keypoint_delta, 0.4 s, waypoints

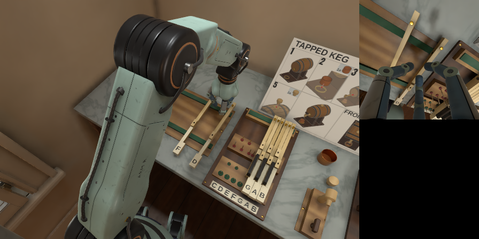R 139 666 493, 0 100 0, 84 0 -54, 26, tips 0 -21 147, 18 11 147, -18 11 147. Base. Camera 743, -2 84 55, 100 2 0

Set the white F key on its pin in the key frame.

R451520528497500501504500496t500500500i500500500m500500500 B500500500
